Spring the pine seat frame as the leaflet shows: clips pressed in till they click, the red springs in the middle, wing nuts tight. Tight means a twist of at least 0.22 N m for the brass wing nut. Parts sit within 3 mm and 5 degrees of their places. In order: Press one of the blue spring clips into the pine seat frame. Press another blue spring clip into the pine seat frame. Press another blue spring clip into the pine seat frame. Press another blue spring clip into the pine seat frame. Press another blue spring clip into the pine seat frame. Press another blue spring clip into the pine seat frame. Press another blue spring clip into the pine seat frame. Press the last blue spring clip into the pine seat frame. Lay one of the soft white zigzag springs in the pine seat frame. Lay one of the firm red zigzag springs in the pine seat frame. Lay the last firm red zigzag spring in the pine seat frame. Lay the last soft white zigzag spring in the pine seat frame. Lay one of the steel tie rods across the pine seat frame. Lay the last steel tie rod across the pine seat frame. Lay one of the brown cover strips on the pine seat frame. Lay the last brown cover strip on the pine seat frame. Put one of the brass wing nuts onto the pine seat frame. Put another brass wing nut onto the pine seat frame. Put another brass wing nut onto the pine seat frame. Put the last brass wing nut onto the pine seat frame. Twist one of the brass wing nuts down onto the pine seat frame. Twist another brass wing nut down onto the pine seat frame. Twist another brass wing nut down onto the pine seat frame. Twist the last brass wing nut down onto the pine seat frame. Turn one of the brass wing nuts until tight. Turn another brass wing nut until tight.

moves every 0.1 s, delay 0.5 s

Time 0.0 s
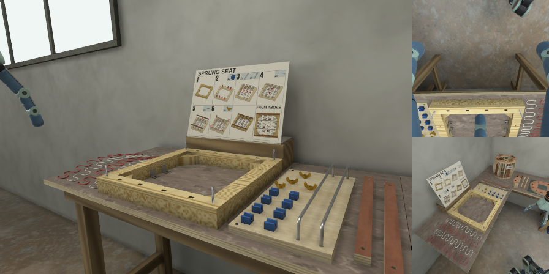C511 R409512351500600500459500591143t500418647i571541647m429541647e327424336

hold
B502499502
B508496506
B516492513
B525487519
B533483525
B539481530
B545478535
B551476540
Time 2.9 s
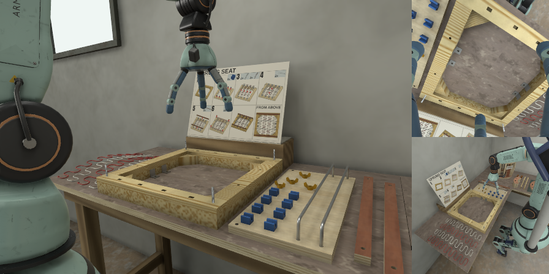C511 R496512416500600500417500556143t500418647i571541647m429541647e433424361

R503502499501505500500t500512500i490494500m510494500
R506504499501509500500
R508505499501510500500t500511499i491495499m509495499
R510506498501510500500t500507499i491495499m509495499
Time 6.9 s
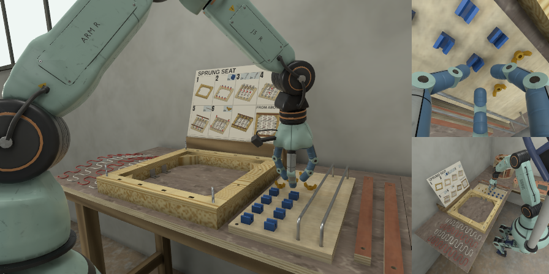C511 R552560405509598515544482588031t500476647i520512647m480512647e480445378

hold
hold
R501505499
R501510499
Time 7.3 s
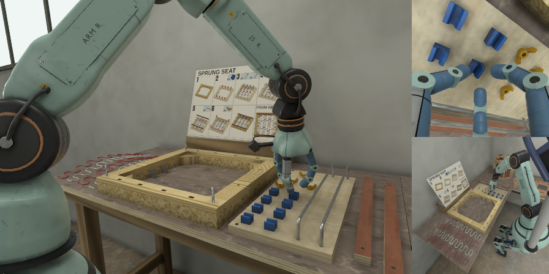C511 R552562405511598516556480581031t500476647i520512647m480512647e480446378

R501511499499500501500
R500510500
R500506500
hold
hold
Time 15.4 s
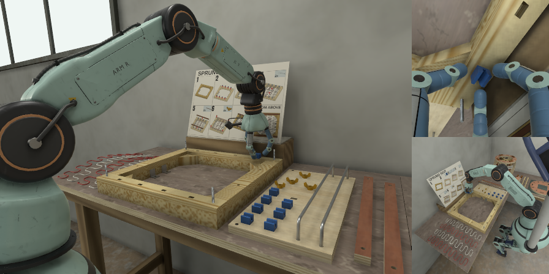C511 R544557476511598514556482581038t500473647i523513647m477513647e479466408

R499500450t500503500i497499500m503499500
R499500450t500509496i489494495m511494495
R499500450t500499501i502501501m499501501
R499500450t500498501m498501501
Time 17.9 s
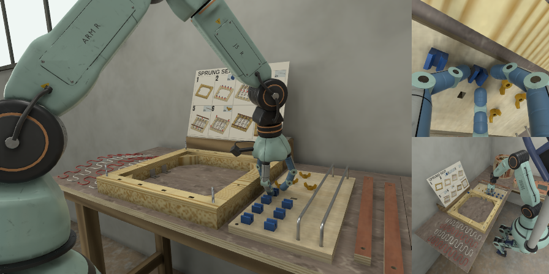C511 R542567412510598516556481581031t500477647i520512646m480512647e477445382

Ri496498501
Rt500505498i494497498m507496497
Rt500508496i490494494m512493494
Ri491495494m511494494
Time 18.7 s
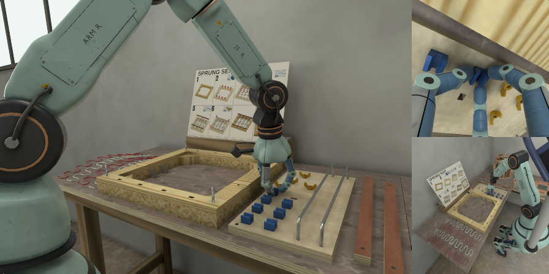C511 R542568412510598516556481581022t500482647i517510647m484509647e477445382

R500498500t500510495i487494493
R500489500m514493493
R500479501i486494493
R499468505m515493492
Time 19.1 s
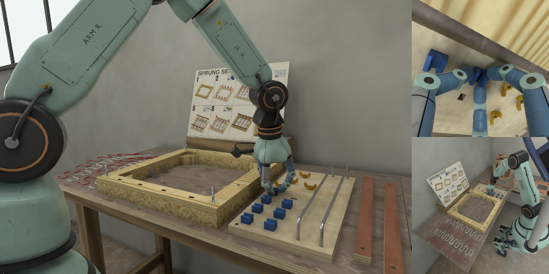C511 R542568412510598516556481581021t500483646i517509646m484508646e477445382

R498462511t500510496i486493493m515492492
R494470526t500511495i485493492
R491483541t500512494i483492491m517491490
R490493549m518491490
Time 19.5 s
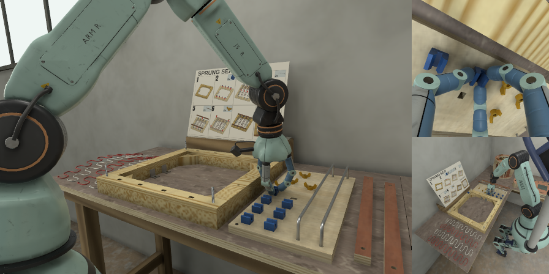C511 R542564412511598516556481581020t500483645i516509645m485508646e475443381

R490498550t500512494
R489500550
R489500551
R489500551
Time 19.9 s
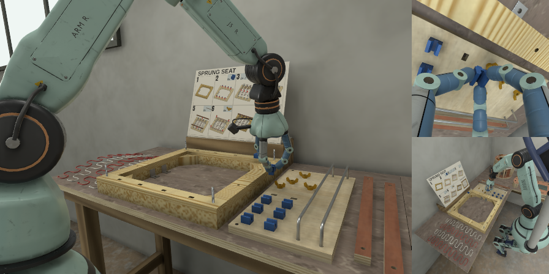C511 R540551421511598516556481581019t500483645i516509645m485508646e469440382

R489500551
R489501550
R489501550
R489500551
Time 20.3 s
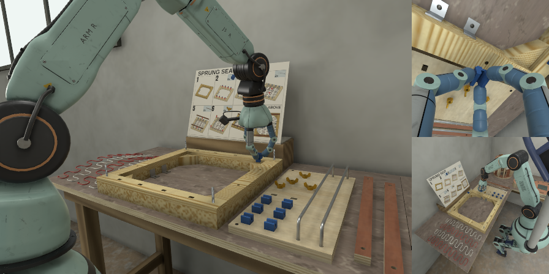C511 R535550443510598515556482581019t500484645i516509645m485508646e469444390

R489501550
R491504544
R492507536501500499500
R496512520
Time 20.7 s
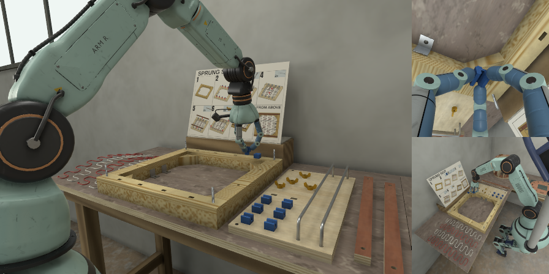C511 R531550465510598515556482581019t500484645i516509645m485508646e470452401

R498515508
R500510502
Ri482493490m518492490
R500500499
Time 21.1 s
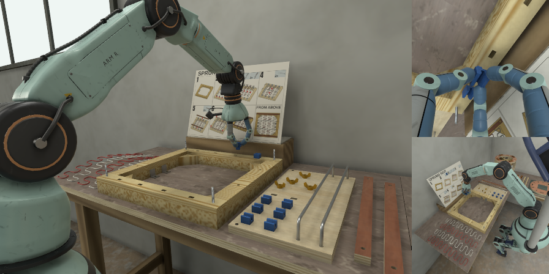C511 R526551486510598515556482581019t500484645i516509645m485508646e471462411

hold
hold
R500502500499502501500
R500504499498504501500
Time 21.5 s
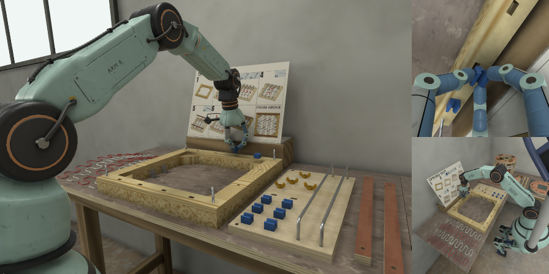C511 R526556490511598516556481581019t500484645i516509645m485508646e471465413

R500504499498503501500
R500503500
R500503500
R500504500
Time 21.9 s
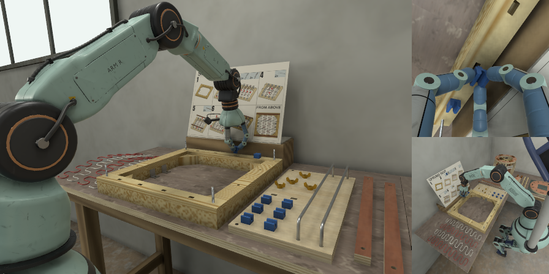C511 R526556489511598516556481581019t500484645i516509645m485508646e471465413

hold
hold
hold
R500503500t500518490i474488483m527487482
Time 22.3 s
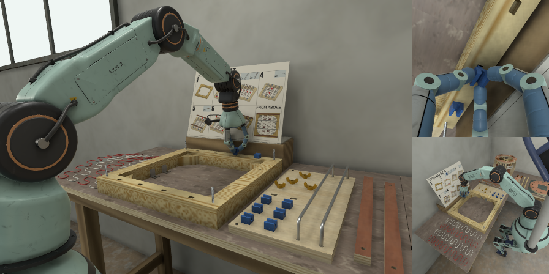C511 R526557489510599513559483579019t500484645i516509645m485508646e472466414

R500506500t500523486i469485477m532484476
R500507500i469484476m533484475
R500506499
R500507500t500519489i469487478m533486475
R500511499i468488478
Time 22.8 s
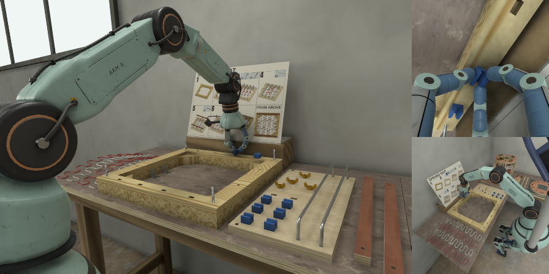C511 R526558489510599513559483579019t500484645i516509645m485508646e472467415

R500513499
R500514501t500517489i471487479m530486477
R501514501
hold
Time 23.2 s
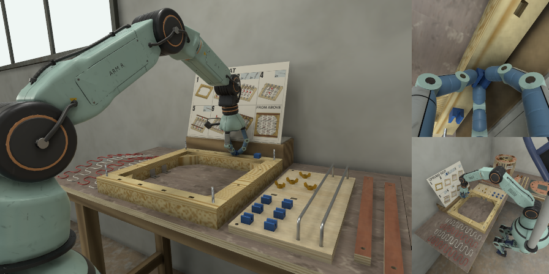C511 R525561489510599513559483579015t500487643i515506644m485507645e472467415

hold
R501512501t500509496i484493492m517492491
R501510502t500500501i499500500m501500500
R501509502t500498500i502501500m498501500
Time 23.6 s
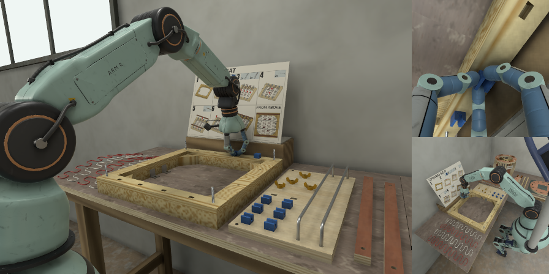C511 R525562488511598514559482579012t500491642i515504644m486505644e472467415

R501507502t500496500i504502500m497502500
R501504501t500491502i505505501m495504501
R501500501t500486505i507508503m493507503
R501497501t500483506i508510504m492509504
R500495500t500482506i503505502m496505502
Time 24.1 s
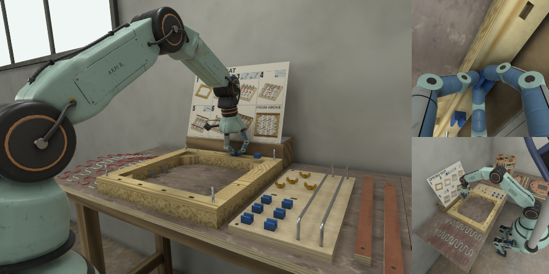C511 R525562488511598514559483579014t500490642i517505644m484506644e472467415

Rt500483505i500502501
R500499500t500495502
Rt500504499
hold
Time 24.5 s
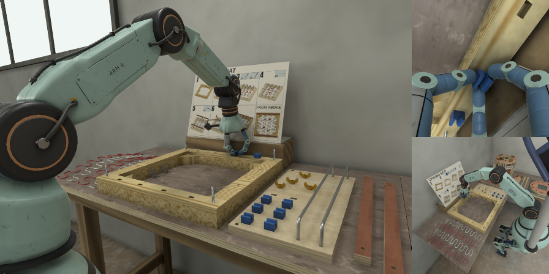C511 R525561489510599513559483579031t500481643i523511646m478511646e472467415

R500498500t500505499
R500489500
R501479497
R504475483
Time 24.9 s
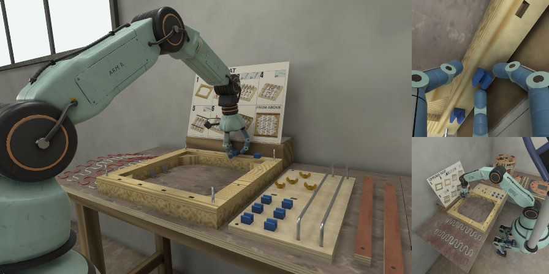C511 R525560489510599513559483579041t500469648i523513647m477514647e472467414

R507478467
R509487455501499500500
R510496449t500501500m501500500
R511500447t500507498i491495497m509495497
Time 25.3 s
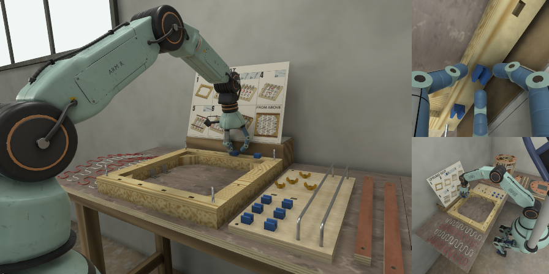C511 R525555488510599513559483579038t500473647i523513647m477514647e471464413

R511500447t500503500i497498500m503498500
R511500446t500509496i489493495m511493495
R512500446t500499501i502501501m498501501
R512500447499499500500t500498501
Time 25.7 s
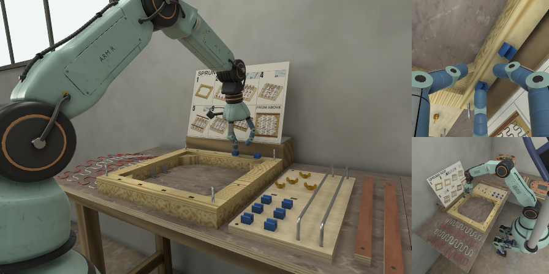C511 R529549470511598515558482579038t500474647i523513647m477514647e469452401

R511500447
R511501447
R511500446
R511500447500500500500
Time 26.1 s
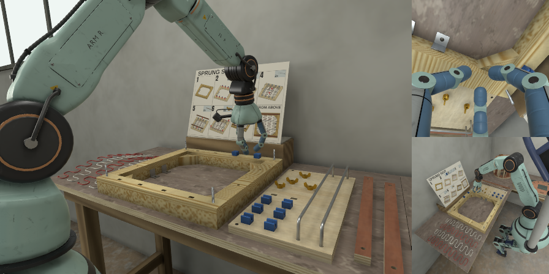C511 R534549446510598515558482579021t500481645i515508644m485509644e468444390

R511501446
R511502447499499500500
R511506450
R508518463
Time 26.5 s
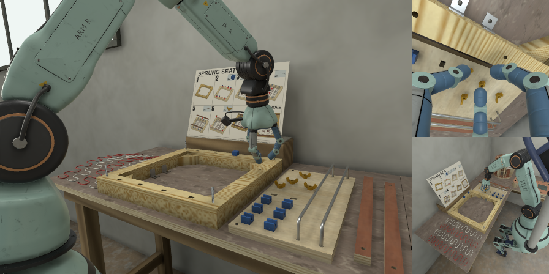C511 R539549422511598515557482580031t500477647i520511646m480512646e468439381

R504528479500500499500
R502528491
R500521497
R500511500
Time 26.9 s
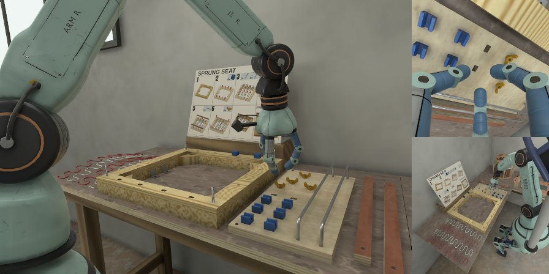C511 R543550399510598516556481580031t500477647i520511646m480512646e469437374

R500503501500499500500
hold
R500500500
R500501500
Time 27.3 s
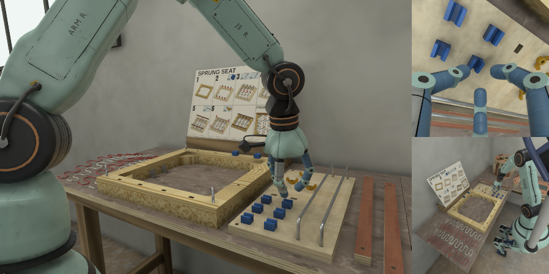C511 R545561393511598516556481580031t500477647i520511646m480512646e475440374

R500506500
R500511500
R500512501
R500510501
R500506500
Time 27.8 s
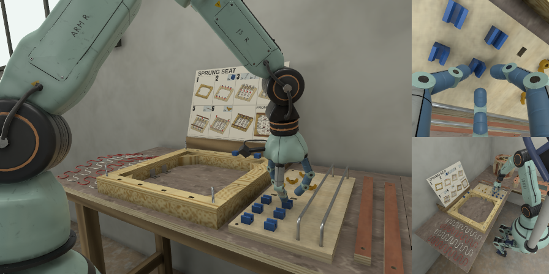C511 R545562393511598516556481581031t500477647i520511646m480512646e476441374

R500502500499501500500
hold
R500500500500500500500t500505500i496498500m504498500
hold
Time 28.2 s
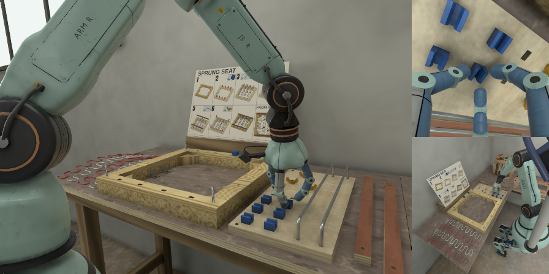C511 R545567394511598516556481581031t500477647i520511646m480512646e478443375

Rt500505500
Rt500502499i497499499m502498499
Rt500507496i491495495m509495495
Rt500513494i484491491m516491491
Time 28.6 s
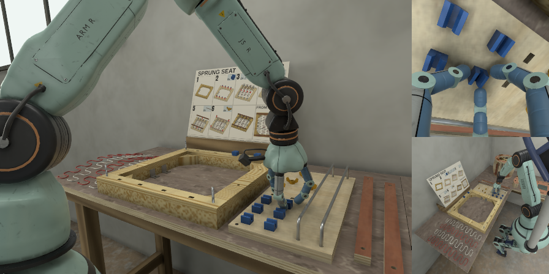C511 R545568394511598515556481581031t500477647i520511646m480512646e478443375

Rt500514493i482490490m518490490
hold
Ri484491491
Rm517492491
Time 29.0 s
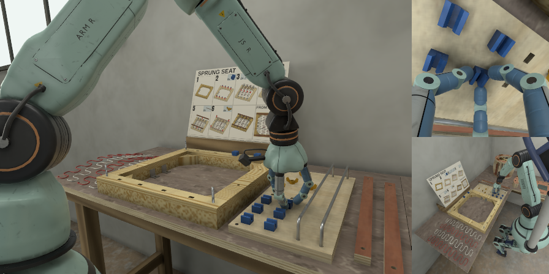C511 R545568393511598515556481581024t500481647i517510646m483510646e478443375

hold
R500498500
R500489500
R500479501
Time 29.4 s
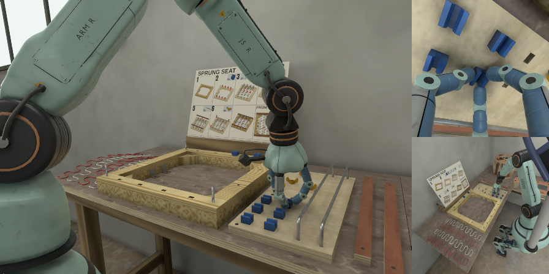C511 R545568393511598515556481581019t500484645i516508645m484508645e478443375

R498468505
R496462511
R491470526
R486483541
R484493548
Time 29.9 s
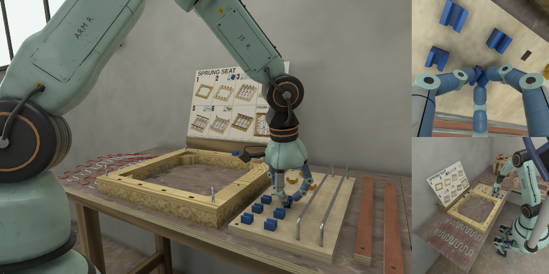C511 R545563394511598515556481581019t500484645i516508645m484509645e476441374

R483498549
R483500550
R483500550t500511495i483492491m517492491
R482500550
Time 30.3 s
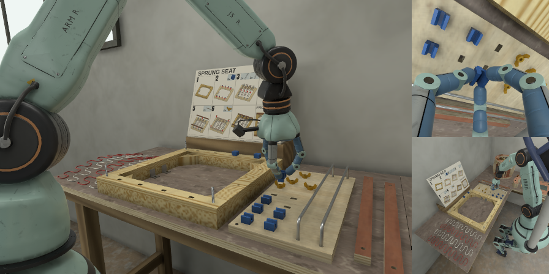C511 R541550405511598515556481581019t500484645i516508645m484509645e467437375

R483500549
R483500549
R483500549
R482500550
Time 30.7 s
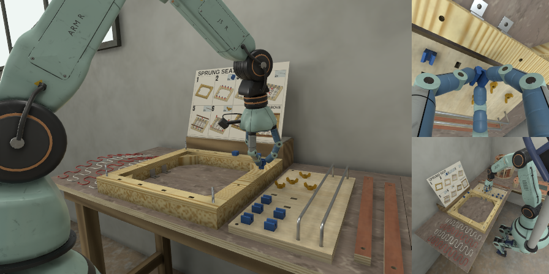C511 R533550427511598515556482581019t500484645i516508645m484509645e465438382

R482500550
R483500549
R483500549
R483500549i483493491m518493491
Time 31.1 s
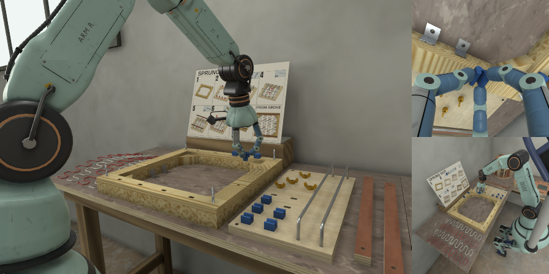C511 R526550449511598515556482581019t500484645i516508645m484509645e464442390

R483500549
R483501549
R483501549
R485504543
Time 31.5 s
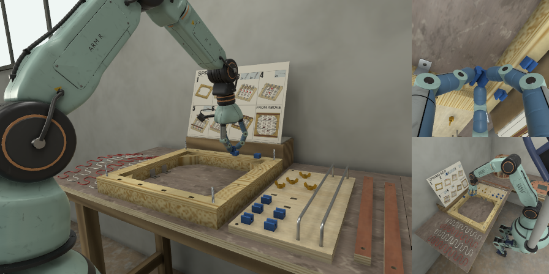C511 R518550470511598514556482581019t500484645i516508645m484509645e464448400

R488508535
R493512520
R497514508
R500509501
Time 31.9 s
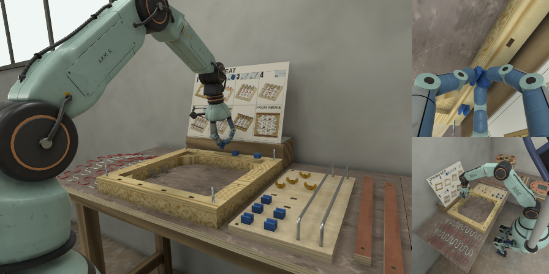C511 R511550492511598514556482581019t500484645i515509645m484509645e463458412

R500503500
R500501500501500500500
hold
hold
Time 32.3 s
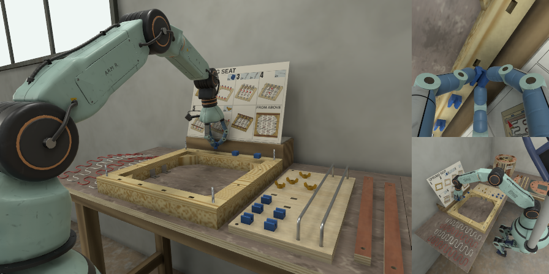C511 R507555502511598515556482581019t500484645i515509645m484509645e463466419

R500501499499501500500
R500503499497502500500
R500504500
R500504500
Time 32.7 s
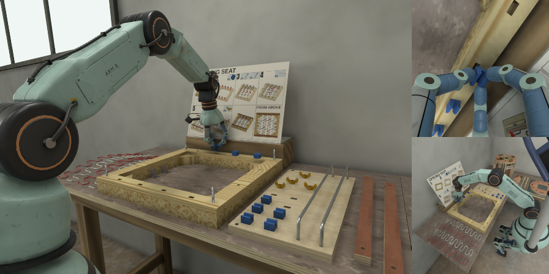C511 R507556502511598516556481581019t500484645i515509645m484509645e463466419

R500503500
R500503500
R500502500
hold
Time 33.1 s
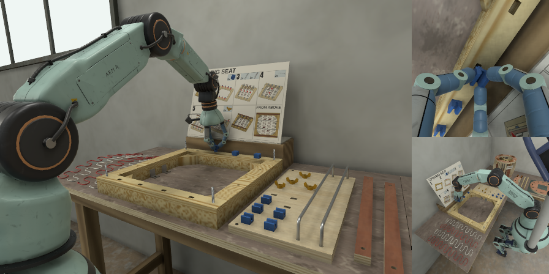C511 R507557502511599513557483580019t500484645i515509645m484509645e463468420

hold
R500503500t500514493i478491488m522491488
R500506500t500522487i469486478m531485478
R500507500t500523486i468485477m532485476
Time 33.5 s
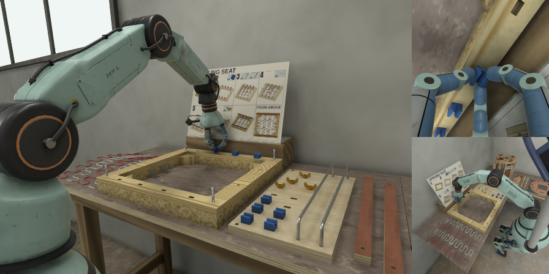C511 R507558502511599513557483580019t500484645i516509645m484509645e463468420

R500507499i468485476
R500508499t500521487m532485476
R500510499
R500513500t500518490
R500514500
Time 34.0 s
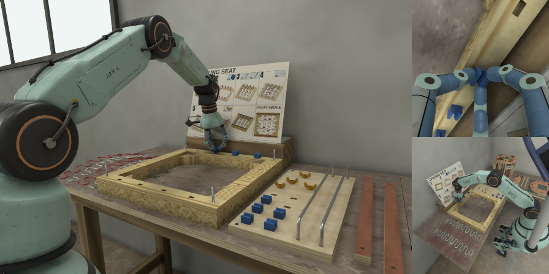C511 R507560502511599513557483580018t500485645i515509645m485509645e464469421

R501514501t500518489i470485478m530484478
hold
hold
R502511502t500508495i484493491m516492491
